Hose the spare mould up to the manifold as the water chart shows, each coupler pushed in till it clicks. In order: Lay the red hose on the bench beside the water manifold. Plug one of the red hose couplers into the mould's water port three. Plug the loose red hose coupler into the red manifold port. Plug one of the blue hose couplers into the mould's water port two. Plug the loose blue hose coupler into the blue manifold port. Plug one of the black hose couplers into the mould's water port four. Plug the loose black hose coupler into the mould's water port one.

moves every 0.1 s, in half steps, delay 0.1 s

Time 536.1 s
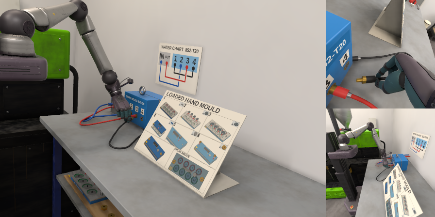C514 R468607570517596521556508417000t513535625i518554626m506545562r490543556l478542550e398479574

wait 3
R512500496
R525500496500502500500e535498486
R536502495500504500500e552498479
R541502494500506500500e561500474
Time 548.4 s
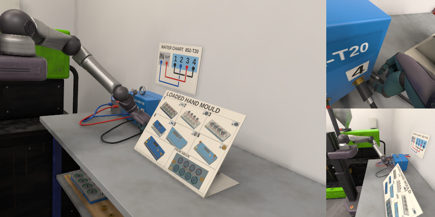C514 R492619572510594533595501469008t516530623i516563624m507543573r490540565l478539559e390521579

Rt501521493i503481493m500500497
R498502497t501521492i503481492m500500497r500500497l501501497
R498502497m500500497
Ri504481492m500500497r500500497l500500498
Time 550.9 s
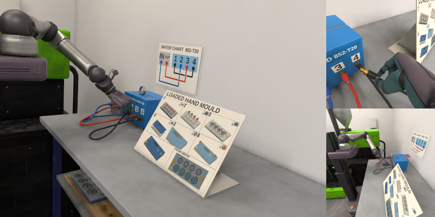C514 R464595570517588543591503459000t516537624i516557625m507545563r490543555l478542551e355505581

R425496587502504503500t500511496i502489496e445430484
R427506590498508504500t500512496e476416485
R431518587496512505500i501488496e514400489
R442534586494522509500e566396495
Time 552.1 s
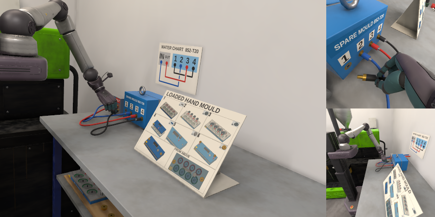C514 R444606599519592533575508435000t514536624i516557625m507545563r490543555l478542551e372481579

R500500497t503517494i503484493
R502500499500502500500t503521492i504480491
R512500506496510501500t503524490i504477489e545496496
R525500514491520504500t504527489i505475488e584496492
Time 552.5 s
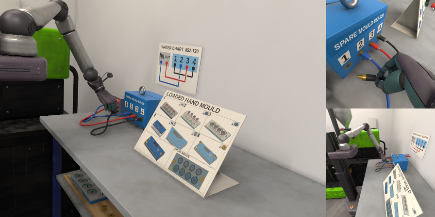C514 R444607599519593533575508434000t514537624i516557625m507545563r490543555l478542551e374481579

R536500521489526506500t504528488i505474487e603500487
R538500521488526507500t503525490i504477489e596510488
R528498514491518504500t502516494i503484494e570512490
Rt502513496i502487496
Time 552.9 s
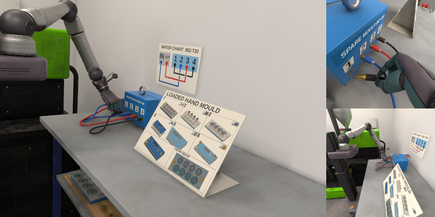C514 R449607602520595525566506425000t515537624i516557625m507545563r490543555l478542551e388481577

R506498501498504501500
hold
Rt502515495i502487495
hold
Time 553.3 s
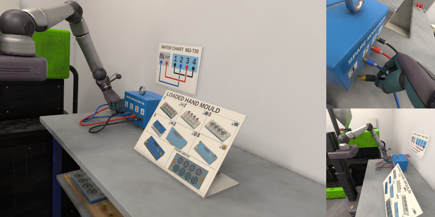C514 R450607603520595522564505423000t514536625i516556626m507545563r490543555l478542551e391482576

R499498498502500499500
R498492497506500495500
R496488495512500493500
R496488495512500493500
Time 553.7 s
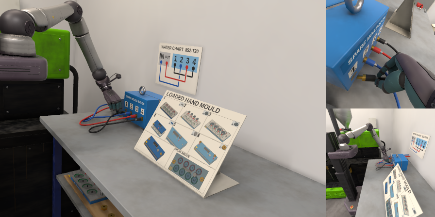C514 R450606603522594525564506423000t514536624i516556625m507545563r490543555l478542551e389481577

hold
Rt502516495i503485495
Rt502515495i502487495
hold
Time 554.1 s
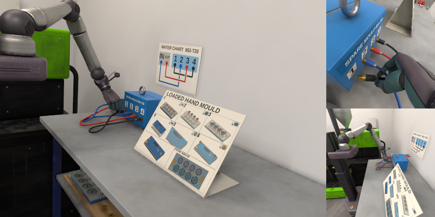C514 R450606603523593528564507423000t515536625i517556626m507545563r490543555l478542551e387480577

Ri502486495
hold
R499498498
R502498503
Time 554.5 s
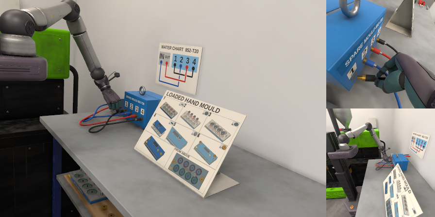C514 R450606603523593528564507423000t515536625i517556626m507545563r490543555l478542551e387480577

R509500508
R511500512
R510500513
R502498516500502500500
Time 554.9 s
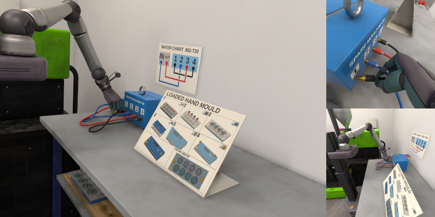C514 R451606605523593528564507423000t515536625i517556626m507545563r490543555l478542551e388481577

R493498520
R489496526t503517494i502484493
R489496526502502499500t504519493i503481492
R493498520t505522492i504478491
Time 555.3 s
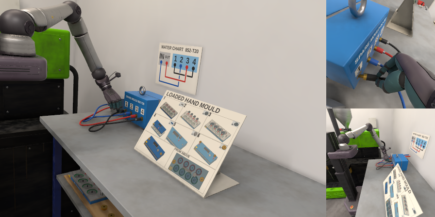C514 R450606607524593527563506422000t512538624i517557626m507545563r490543555l478542551e389482577

Rt506524490i504475488
R501498514503500500500t506526489i503472487
Rt508527487i506470485
hold
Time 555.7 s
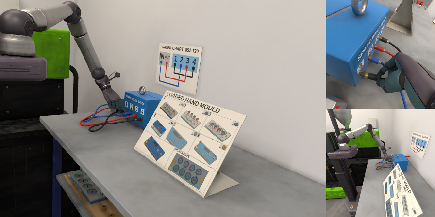C514 R449606608524593527562506422000t510540624i516558626m507545563r490543555l478542551e389483577

hold
R488498497
R476498485e477490502
R475498484e472490503
Rt506520492i504477490
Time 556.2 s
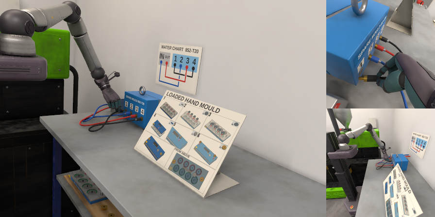C514 R448606608524593527562507422000t511540624i516557626m507545563r490543555l478542551e386482578

Rt506522491i504475489
Rt507525489i505473487
Rt508527488i506470486
Rt507524490i505474488
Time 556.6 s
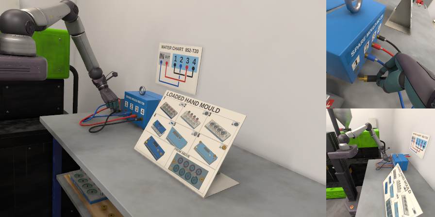C514 R446606607524593528562507422000t511539624i516557626m507545563r490543555l478542551e385481578

R500498497t506516495i503482493m500500499r499501500
R508496491502500499500t505510497i502489496
R518496484t505508498i501491497m500499502r500500502l501499501
R527496480503500498500m500499504r500499503l501499502
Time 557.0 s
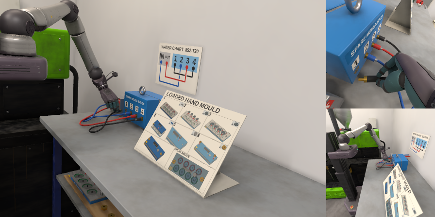C514 R447606606524593528563507422000t511538624i517556626m507545562r489543556l478542551e385481577

R527496480504500499500
R519498486
R510498490m499500502r500499502l500499502
hold
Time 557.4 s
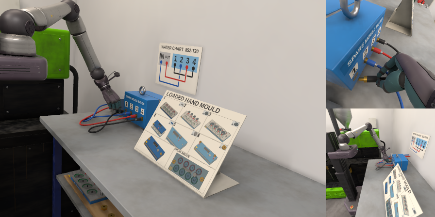C514 R451605604524592529563508422000t510538624i516556626m507544566r490542558l478541553e387480577

hold
hold
R504496499
R507494502
R508494504
